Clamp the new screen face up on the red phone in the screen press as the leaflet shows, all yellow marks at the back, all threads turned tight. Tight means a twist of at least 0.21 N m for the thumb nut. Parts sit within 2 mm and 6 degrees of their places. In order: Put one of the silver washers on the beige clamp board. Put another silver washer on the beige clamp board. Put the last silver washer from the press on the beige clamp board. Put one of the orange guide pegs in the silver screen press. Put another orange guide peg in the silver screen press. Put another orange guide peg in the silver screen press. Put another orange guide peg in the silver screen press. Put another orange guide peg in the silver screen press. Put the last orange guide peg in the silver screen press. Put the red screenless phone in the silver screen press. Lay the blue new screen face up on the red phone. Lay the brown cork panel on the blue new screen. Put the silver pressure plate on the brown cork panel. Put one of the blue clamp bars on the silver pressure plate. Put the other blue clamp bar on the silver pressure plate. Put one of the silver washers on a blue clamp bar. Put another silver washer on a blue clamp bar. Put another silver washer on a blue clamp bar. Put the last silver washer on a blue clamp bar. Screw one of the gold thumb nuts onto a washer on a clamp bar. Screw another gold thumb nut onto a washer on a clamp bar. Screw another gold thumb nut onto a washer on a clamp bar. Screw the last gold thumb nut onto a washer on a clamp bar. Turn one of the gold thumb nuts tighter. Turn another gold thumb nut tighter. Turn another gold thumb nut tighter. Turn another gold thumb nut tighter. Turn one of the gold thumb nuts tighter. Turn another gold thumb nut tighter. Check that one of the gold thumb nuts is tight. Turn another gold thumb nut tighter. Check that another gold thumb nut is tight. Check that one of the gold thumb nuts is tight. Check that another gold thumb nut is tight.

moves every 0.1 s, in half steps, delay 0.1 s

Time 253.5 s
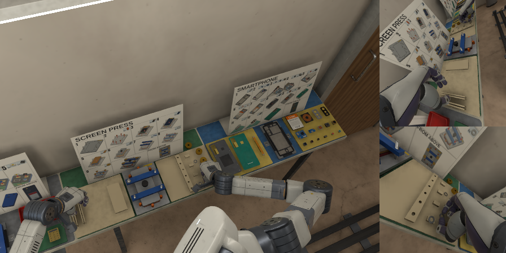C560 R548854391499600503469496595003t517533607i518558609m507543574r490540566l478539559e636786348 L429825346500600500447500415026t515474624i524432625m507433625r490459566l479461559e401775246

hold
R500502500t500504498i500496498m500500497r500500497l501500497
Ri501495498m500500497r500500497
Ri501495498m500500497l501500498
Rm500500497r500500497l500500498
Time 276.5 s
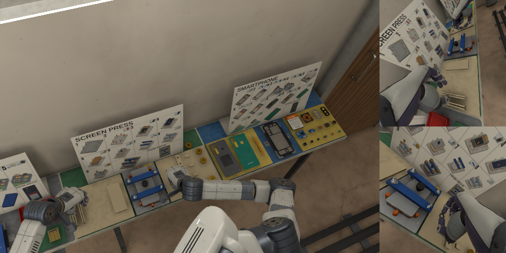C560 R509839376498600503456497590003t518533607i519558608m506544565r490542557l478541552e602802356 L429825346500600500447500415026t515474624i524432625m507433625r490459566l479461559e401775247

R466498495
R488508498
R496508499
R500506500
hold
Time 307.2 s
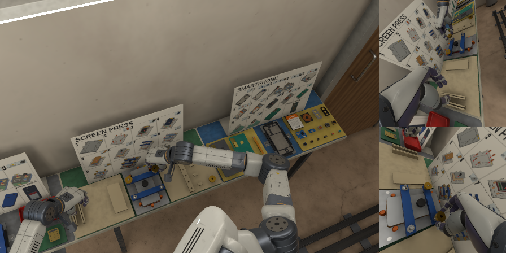C560 R496835391500600500407500538013t515528624i516567625m507545563r490543556l478542551e600786370 L429825346500600500447500415026t515474624i524432625m507433625r490459566l479461559e401775246

R500514500
R500512500
R500508500
hold
hold
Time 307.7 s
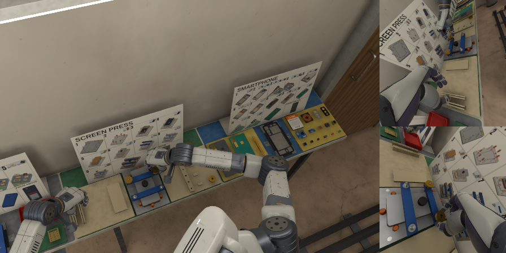C560 R496838391500600500407500538013t515528624i516566625m507545563r490543556l478542551e600786370 L429825346500600500447500415026t515474624i524432625m507433625r490459566l479461559e401775246

R498500500498498498500t501506499i500495499
R498496498497498493500t500501500i500499500
R500494498496500489500t500498500i500502500
R502494498494500485500t500496500i500504500
R504494499493500481500t500490500i500508500m500499502r500499502l500499501
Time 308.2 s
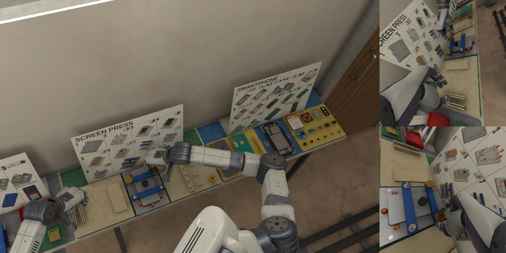C560 R496837391506600498407507537017t515526624i515570625m507545563r490543556l478542551e598785371 L429825346500600500447500415026t515474624i524432625m507433625r490459566l479461559e401775246

R505494497491500480500t500492500i500508500m500499506r500498504l500499504
R505494497493500483500i500506500r501497505l501498506
R508496501494500487500i500501500m500500506r500499506l500500504
R518500511497500491500m500500506l500500503
R529500519r500500504l500500502
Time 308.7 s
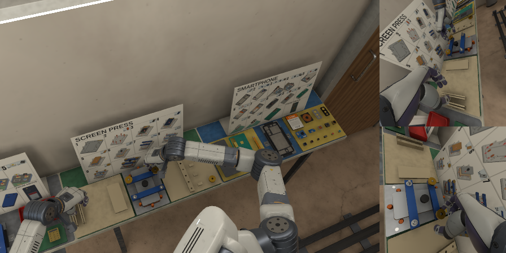C560 R498836391519598493409520536028t515518624i515578625m507544571r490541563l478540556e593782374 L429825346500600500447500415026t515474624i524432625m507433625r490459566l479461559e401775246

R541500511r500500502e536488500
R546500493i500495500r500500502l501500501
R535502471i500495500l501500501
R517502456i501493500
R492502452i502494500l500499501
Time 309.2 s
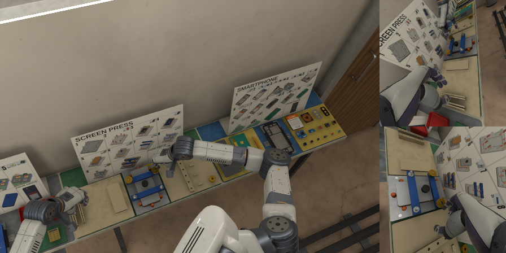C560 R507836390519598493409520537028t515517624i514576625m507544574r490541566l479540559e601781373 L429825346500600500447500415026t515474624i524432625m507433625r490459566l479461559e401775247

R469502456i502497500
R453504480
R451502504i501505501
R465502529i500508501
R483502544i499510501
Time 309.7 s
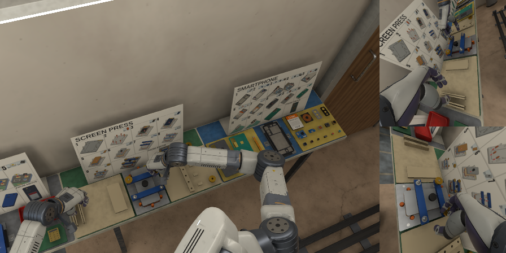C560 R498836385519598492409521536024t515518624i517569625m507544574r490541566l478539559e594783373 L429825346500600500447500415026t515474624i524432625m507433625r490459566l479461559e401775246

R508502548i498510500
R531502544i498506500
R545502519i498501500
R545502495i499498500
R531500471i499496500
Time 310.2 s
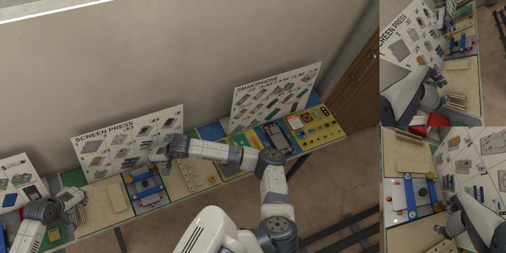C560 R505837392519598492409520537031t515517624i514582625m507544574r490541566l478539559e599782373 L429825346500600500447500415026t515474624i524432625m507433625r490459566l479461559e401775247

R513500458i500495500
R489500454i502493500
R465500454i502495500e475506504
R451502476
R449502504i501506501
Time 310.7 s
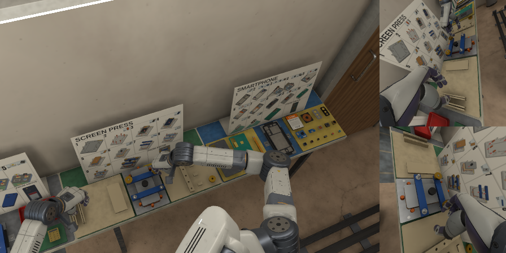C560 R503836384519598493409520537024t515517624i515569625m507544574r490541566l478539559e598783373 L429824346500600500447500415026t515474624i524432625m507433625r490459566l479461559e401776247

R463504530i500508501
R482502546i499510501
R508502550i499509500
R530500541i498504500
R542500517
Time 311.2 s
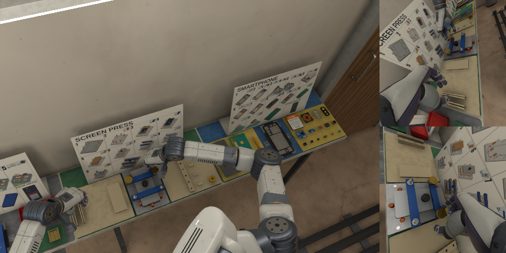C560 R500837392519598492409521536030t515518624i515581625m507544574r490541566l478539559e595782374 L429825346500600500447500415026t515474624i524432625m507433625r490459566l479461559e401776246

R544500493i499498500
R531500471i500496500
R515502458i501493500
R489502454i502492500
R467502452i503493500
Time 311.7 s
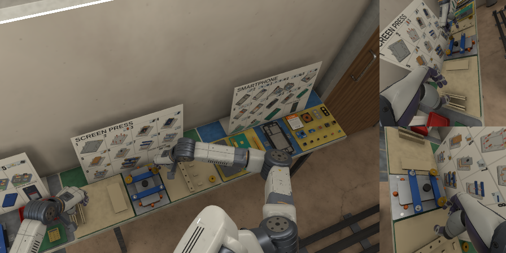C560 R507836388519598493410520538026t515517624i514573625m507544574r490541566l478539559e602782372 L429825347500600500447500415026t515474624i524432625m507433625r490459566l479461559e401776247

R452502474
R449502502i501505501
R461504530i500507501
R482504546i499509501
R508502548i498509501
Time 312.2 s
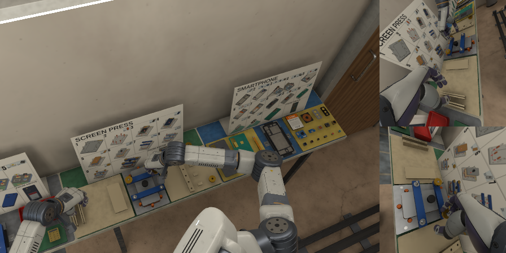C560 R498837387519598492409521536027t515518624i517575626m507544574r490541566l478539559e593783373 L428825346500600500447500415026t515474624i524432625m507433625r490459566l479461559e401776246

R530500541i498505500
R542500519
R545500495i499497499e543490495
R533500471i500495499e535494494
R513500458i500494500
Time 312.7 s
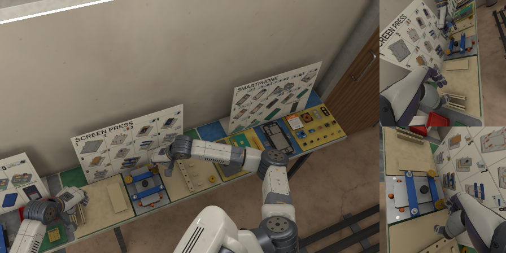C560 R506837391519598493409520537031t515517624i513582625m507544574r490541566l478539559e601781373 L429825346500600500447500415026t515474624i524432625m507433625r490459566l479461559e401775247

R489502454i502493500
R467502454i502495500
R451502476
R449502504i501506501
R462502532i500508501
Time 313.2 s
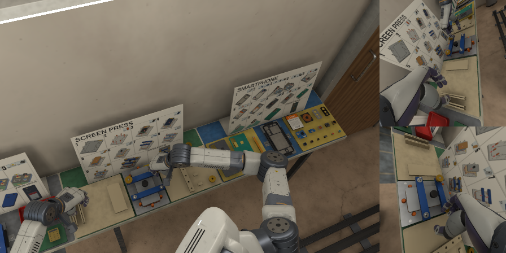C560 R500837384519598493409520537024t515517624i516569624m507544574r490541566l478539559e596783373 L429825346500600500447500415026t515474624i524432625m507433625r490459566l479461559e401775246

R482502546i499510501
R508502550i498509501
R530502541i498504501
R544500519
R544500493i500497500
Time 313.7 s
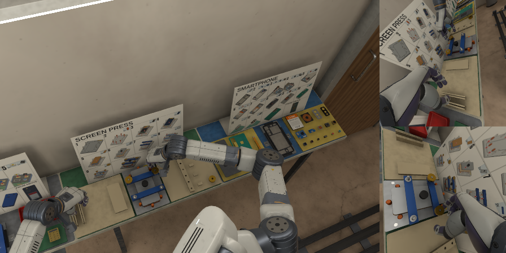C560 R502837393519598492409521536030t515518624i515582626m507544574r490541566l478539559e597782373 L429825346500600500447500415026t515474624i524432625m507433625r490459566l479461559e401775246

R529500470i500496499
R513500458i501493499
R489500454i502492500
R467502454i502494500
R452502474
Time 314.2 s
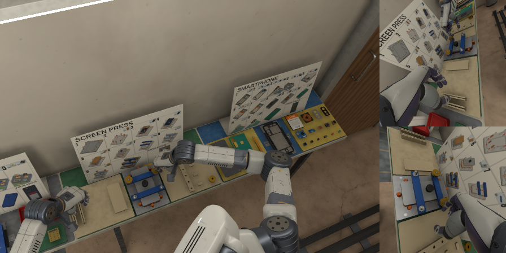C560 R505837386519598493409520537024t515517624i515570625m507544574r490541566l478539559e600783372 L430824346500600500447500415026t515474624i524432625m507433625r490459566l479461559e401775247

R449502502i501505501e454500511
R461502530i501507501
R480502547i500510501
R508502550i499510501
R530500541i498506500
